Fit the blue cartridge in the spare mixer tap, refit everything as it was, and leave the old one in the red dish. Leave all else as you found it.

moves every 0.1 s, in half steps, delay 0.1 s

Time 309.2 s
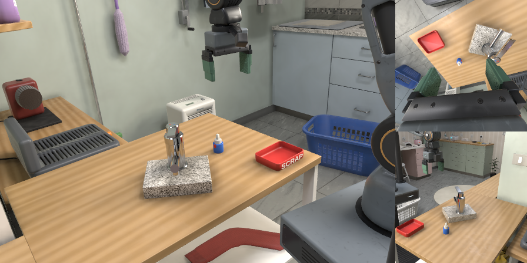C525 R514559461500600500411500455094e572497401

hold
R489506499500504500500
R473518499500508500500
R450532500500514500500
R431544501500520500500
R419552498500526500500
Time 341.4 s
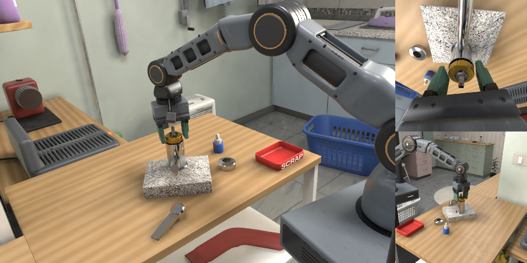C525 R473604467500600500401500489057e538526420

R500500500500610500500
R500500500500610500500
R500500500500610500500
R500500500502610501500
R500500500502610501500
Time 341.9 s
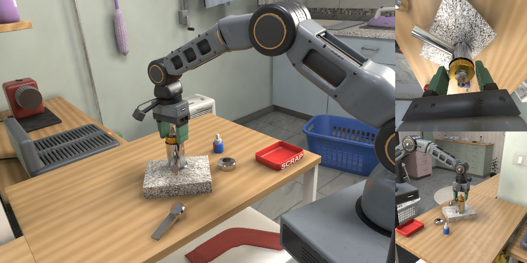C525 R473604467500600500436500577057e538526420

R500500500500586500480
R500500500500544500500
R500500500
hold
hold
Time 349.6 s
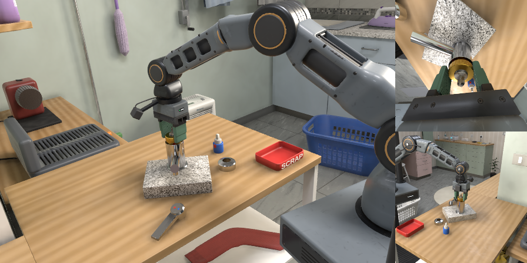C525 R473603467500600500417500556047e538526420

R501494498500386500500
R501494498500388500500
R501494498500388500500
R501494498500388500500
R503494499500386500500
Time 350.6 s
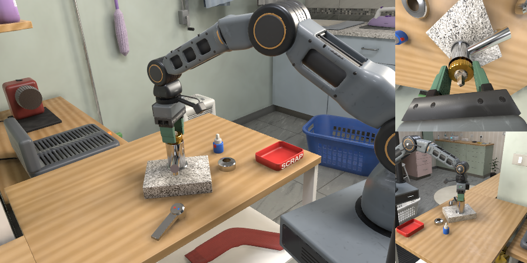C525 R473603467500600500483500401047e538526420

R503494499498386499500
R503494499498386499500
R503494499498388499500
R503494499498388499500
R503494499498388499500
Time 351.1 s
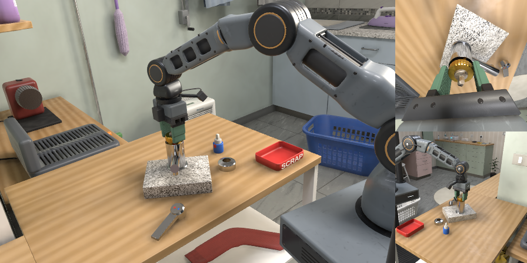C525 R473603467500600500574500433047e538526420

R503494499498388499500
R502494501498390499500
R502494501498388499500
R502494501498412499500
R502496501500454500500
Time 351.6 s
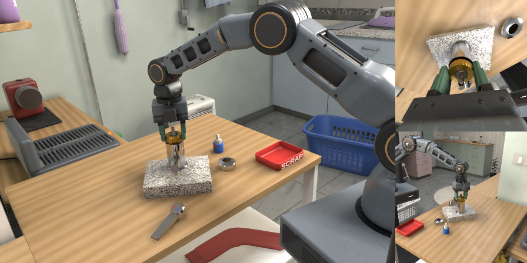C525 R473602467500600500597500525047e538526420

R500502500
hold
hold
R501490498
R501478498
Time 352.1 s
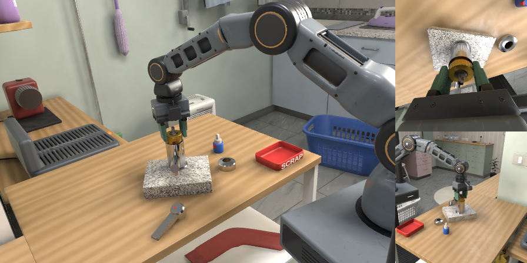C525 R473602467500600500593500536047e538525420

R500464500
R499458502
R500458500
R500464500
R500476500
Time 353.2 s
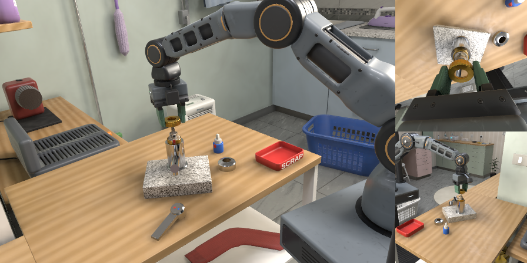C525 R473589466499600500596501527047e540521417

R465512423501588498500
R459538413500598500500
R462548417499602502500
R464558421500602500500
R465564423500602500500
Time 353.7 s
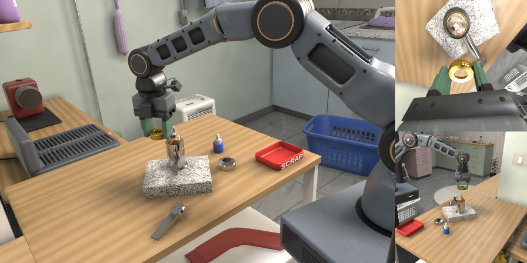C525 R464596446500600500586500448047e535522409

R467568424500602500500
R468570430499602502500
R471576433500602500500
R472580439500602500500
R476586448500602500500
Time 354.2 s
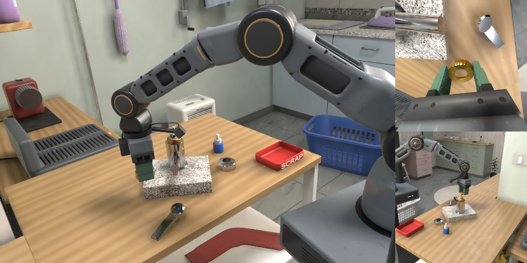C525 R455614427501600500512500401047e526529403

R480588457499596502500
R490578474499568502500
R497562489500536500500
R500542500500514500500
R500526500
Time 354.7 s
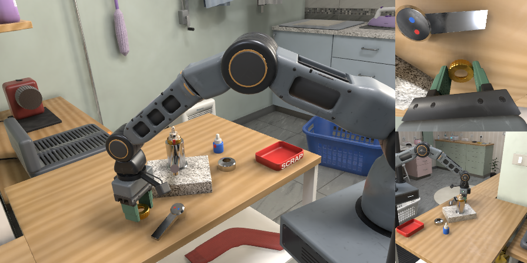C525 R452634420501600500454500411047e520540402

R500510500
hold
hold
R500502500
R500500500502500501517
hold
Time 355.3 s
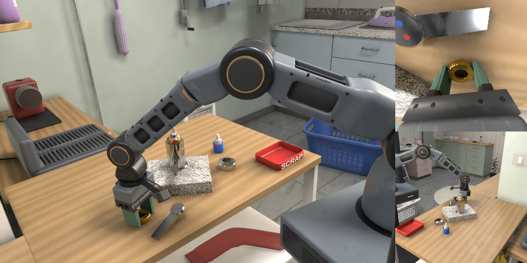C525 R452636420500600500453500412047e520540402

hold
hold
hold
hold
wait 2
R502478501500500500472
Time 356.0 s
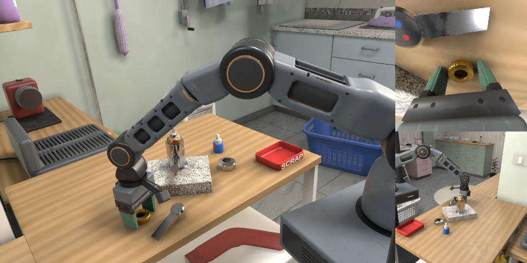C525 R452636420500600500453500412064e520540402

R501452503500504500500
R503424506500518500500
R507408513498536499500
R514402528500546500500
R521406544500548500500
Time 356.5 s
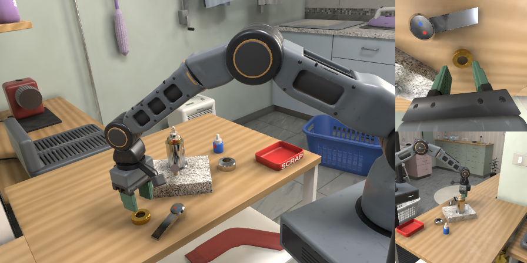C525 R453619422500600500439500421036e526529402

R529418555500546500500
R535428565500546500500
R541440575500548500500
R541448582500548500500
R544458586500546500500
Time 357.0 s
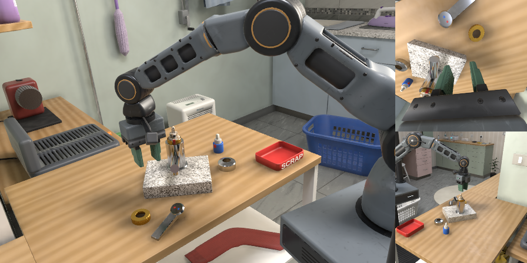C525 R461600438499600500411499454036e535521408

R544466586501544498500
R541476578501540498500
R534486567500534500500
R526490551500526500500
R519494536500518500500
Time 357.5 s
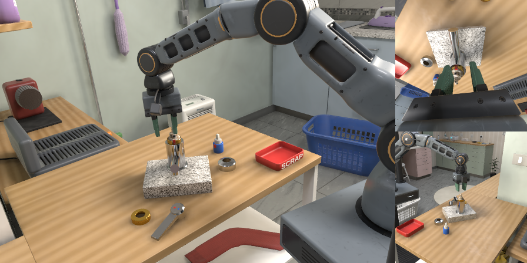C525 R471593458500600500401500488036e540520415

R512498520500510500500
hold
R501500503
hold
R500500500
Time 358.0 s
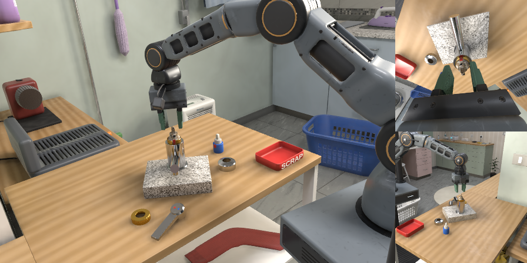C525 R473592462500600500400500494036e541520416

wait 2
R500516512
R499530522500498500500
R499534527
R498526520
R500514512
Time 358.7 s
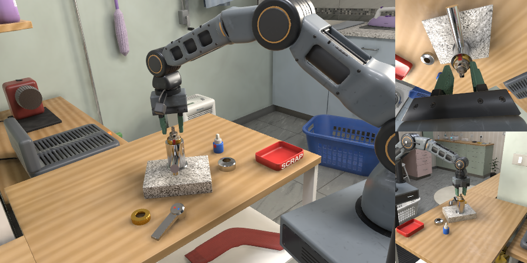C525 R473598466500600500400500494036e539524419

hold
R500500500
R501500498500500500464
R500500500
hold
hold
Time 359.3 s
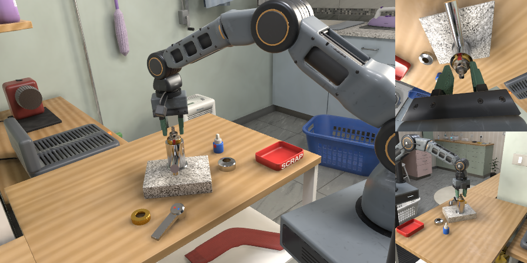C525 R473599467500600500400500494033e539525420

hold
hold
hold
hold
hold
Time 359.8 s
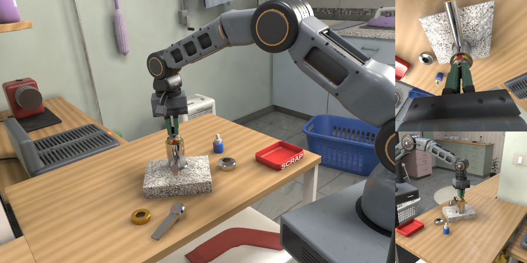C525 R473599467500600500400500494008e539525420

hold
R500490500
R500478500
R500466500
R500460500
R500460500
R500464500
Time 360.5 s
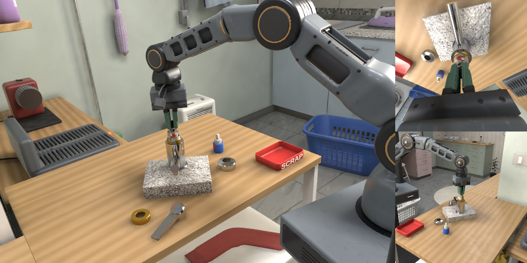C525 R473592467500600500400500494008e540522419

R500478500
hold
hold
hold
R514484503500502500500
R534472505501506498500
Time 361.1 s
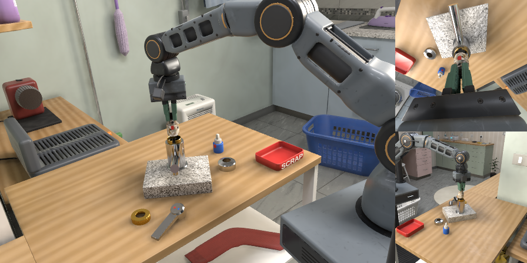C525 R473588467500600500400500494008e541521418

R565476511500510500500
R591498514500512500500
R605516517500512500500
R606526515500512500500
R604532514498512499500
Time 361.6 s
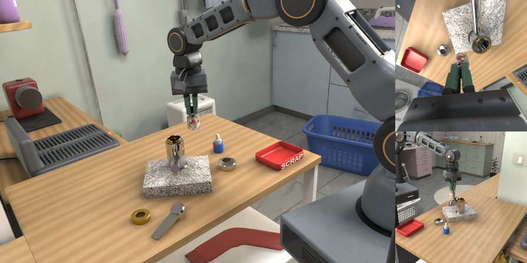C525 R493587470500600500400500503008e554510416

R604536514499512497500
R601538515501514498500
R599540516500514500500
R599542516500514500500
R600544514501512498500
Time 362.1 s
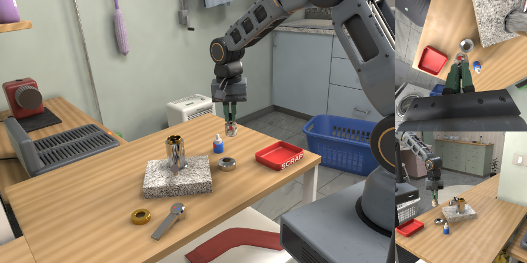C525 R520597474500600500401500515008e565505416

R600544514501512498500
R595544514500512500500
R584540513500512500500
R572536510500510500500
R555526508501508498500
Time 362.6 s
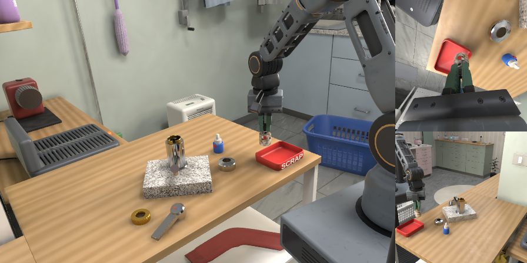C525 R544608478500600500403500525008e573505420

R540520506
R521510503500502500500
R508504502
R502500501
hold
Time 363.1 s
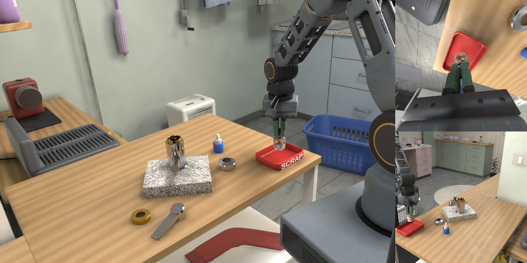C525 R551612479500600500404500528008e574505421

hold
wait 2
R502518505
R503538511
R506548515
R506546515
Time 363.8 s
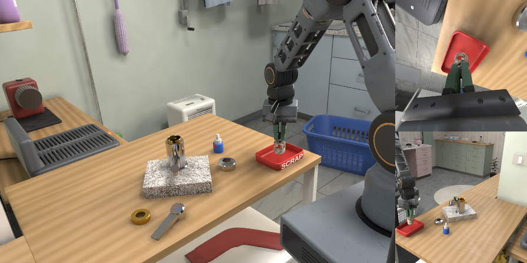C525 R552618481500600500404500528008e573508426

R503536511
R502524508
R501510503
hold
R500502500
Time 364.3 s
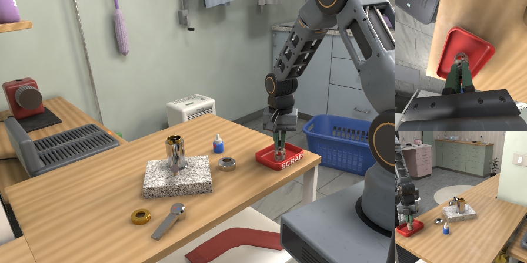C525 R552623483500600500404500528008e572511429

hold
R500502500500500500524
hold
hold
hold
hold
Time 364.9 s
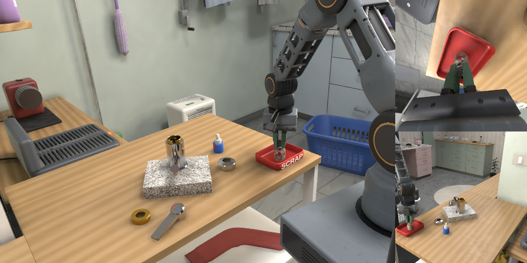C525 R552624483500600500404500528020e572511430

hold
hold
hold
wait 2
R500478500
R495456502500502500508
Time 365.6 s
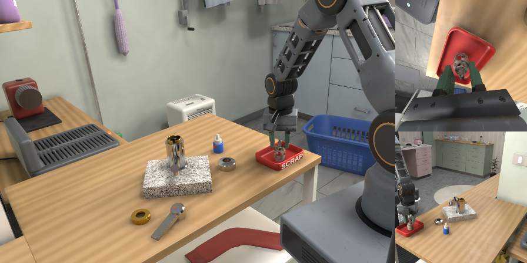C525 R552622483500600500404500528032e572511429

R470446509500508500500
R439452519498514499500
R413470525498518499500
R402488528500520500500
R398502528500520500500
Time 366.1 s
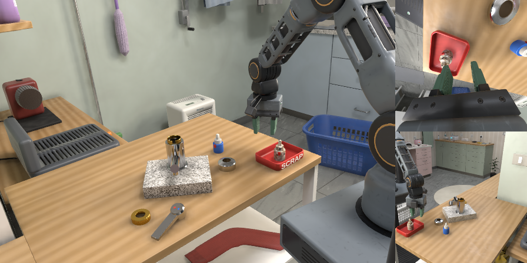C525 R536612487500600500408500540040e567512428

R398506528500520500500
R398510528502520501500
R402512528502518501500
R413512525500516500500
R427510521500514500500
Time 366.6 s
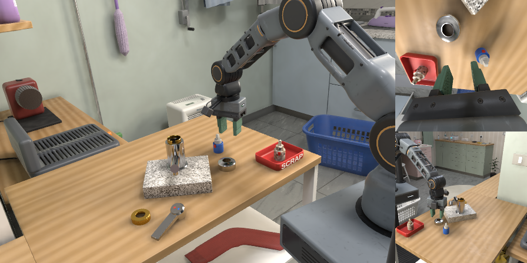C525 R510615494501600500416501555040e553525434

R445508517502512501500
R459508512501508503500
R477504508
R489502503500502500500
hold
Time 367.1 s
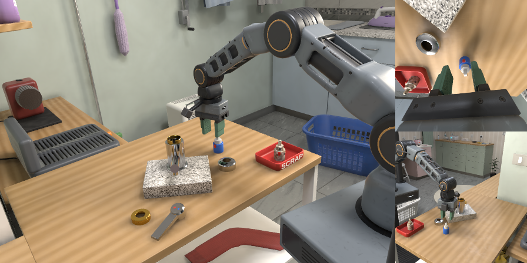C525 R501616497500600500420500560040e548532436

hold
hold
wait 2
R507510508
R513522518
R517532528
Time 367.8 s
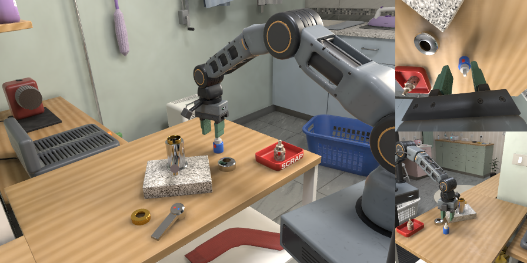C525 R502618499500600500420500560040e548534438

R517532528
R515526522
R510518515
R502508508
R501504503500498500500
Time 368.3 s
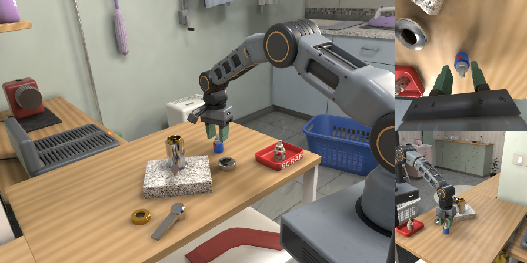C525 R505624504500600500420500560040e549539441

hold
R500500500500500500460
hold
hold
hold
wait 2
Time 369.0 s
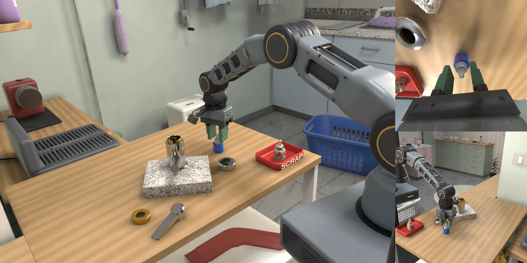C525 R505624504500600500420500560027e549539441

hold
hold
hold
hold
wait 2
R500480500500498500500
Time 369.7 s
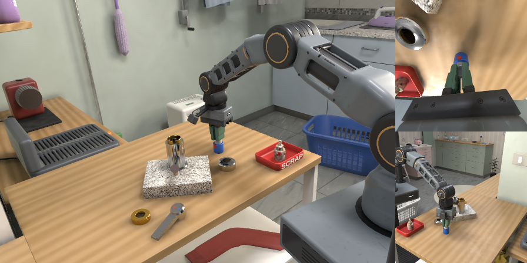C525 R505624504500600500420500560008e549539441

R497456496500494500500
R487432486502484501500
R476418473500476500500
R465414460500470500500
R457416451500470500500
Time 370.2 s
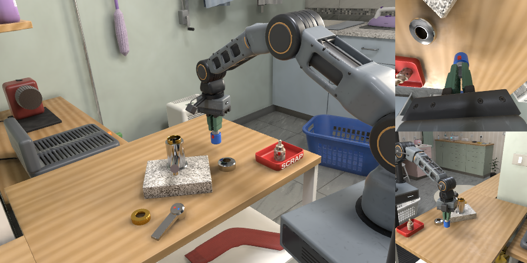C525 R502610500500600500413500549008e549530435

R450424442500470500500
R447430439498470499500
R445436438498468499500
R442438436499468502500
R439448432499470502500
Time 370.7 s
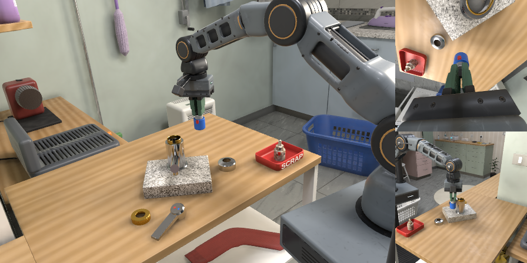C525 R488591484500600500403500523008e546522425

R440458430500472500500
R444478437500474500500
R453496444500476500500
R468514464498482499500
R483524481498488499500
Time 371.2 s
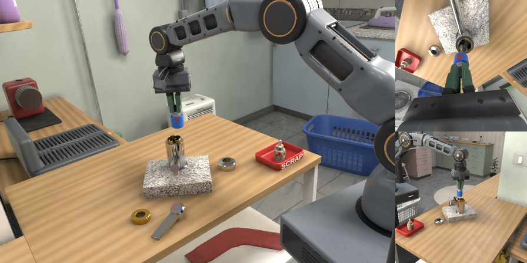C525 R474584468500600500400500499008e541521418

R494522494
R499512497499498502500
hold
R502500501
hold
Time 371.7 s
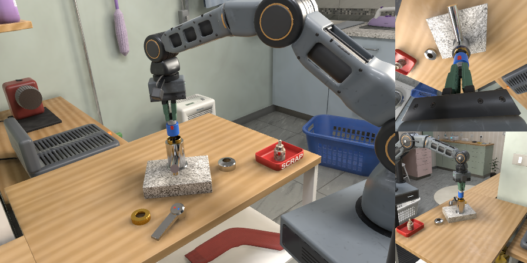C525 R473588467500600499400500495008e540522418

hold
hold
R499510502
R499520502
R500526500501498498500
R500522500
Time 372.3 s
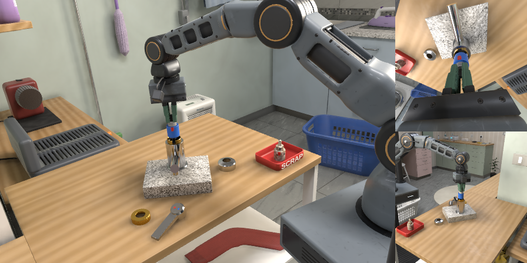C525 R473591467500600499400500495008e540523419

R500520500502500501500
R502522501
R503520499
R500520500
R500520500
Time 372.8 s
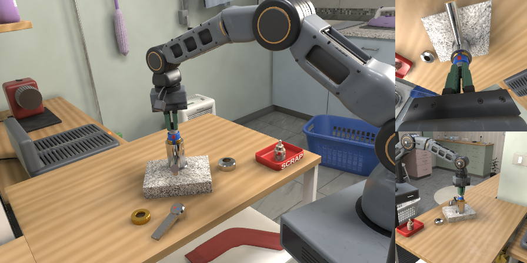C525 R473596467500600500400500495008e539524419

R500520500
hold
hold
R500504500500500500524
hold
hold
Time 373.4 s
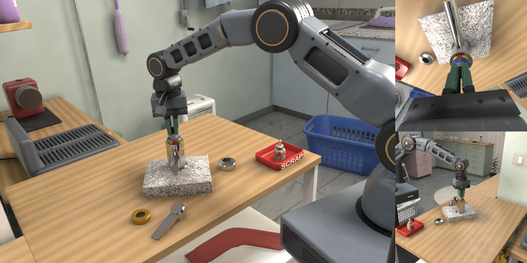C525 R473599467500600500400500495008e539525420

hold
hold
hold
hold
hold
hold
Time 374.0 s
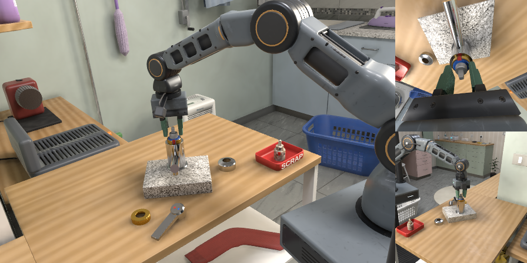C525 R473600467500600500400500495032e539525420

R500478500
R500458496500498500538
R491444475500486500500
R484450447498474499500
R474470424500464500500
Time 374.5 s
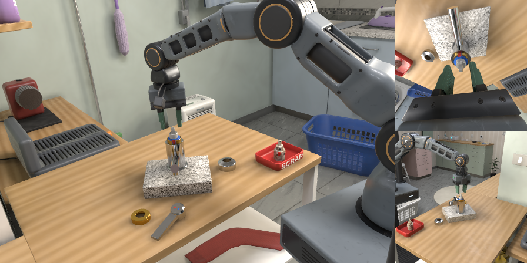C525 R471590462500600500401500486043e540521416

R471496408500460500500
R469516403500458500500
R470526406500460500500
R473536409498460499500
R473546414498460499500
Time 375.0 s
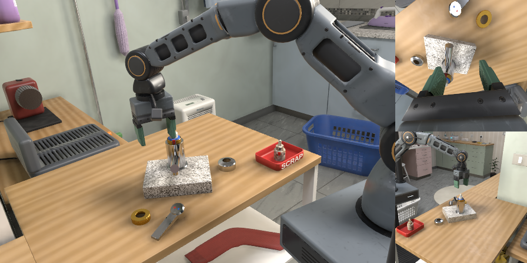C525 R464594438500600500413500451070e537517406

R474558419500460500500
R477566426500460500500
R480574436500460500500
R484580450500460500500
R489578466500464500500
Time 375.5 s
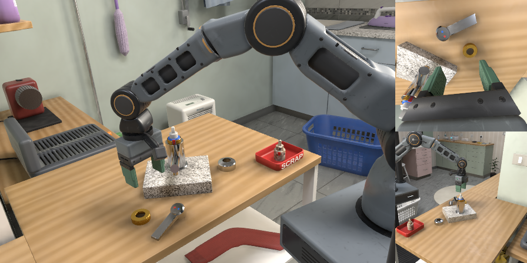C525 R458611420500600501436501423070e530523399

R496568479497472501500
R499552490497480501500
R500536496500486500500
R499522497502490501500
R500512500
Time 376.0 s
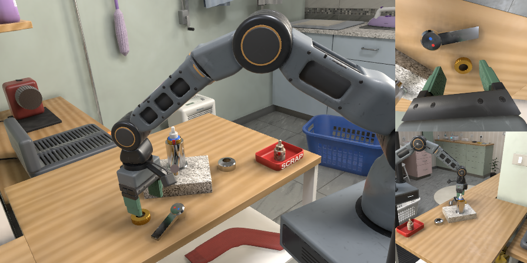C525 R457624417500600500451500413070e526528399

R500504500500498500500
hold
hold
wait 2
R493514505
R486530508
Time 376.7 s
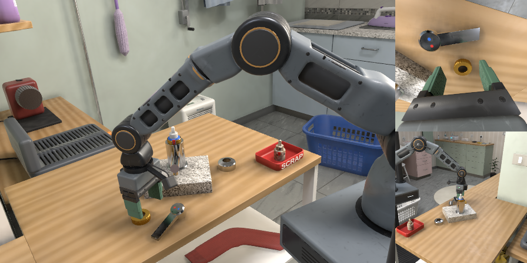C525 R457625417500600500452500413070e525530399

R480544512
R480546512
R483538511
R489526508
R494512503499500502500
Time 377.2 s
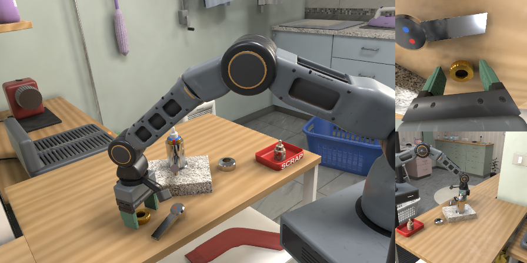C525 R452635420500600500452501413070e520539401

hold
hold
R500500500500500500467
hold
hold
hold
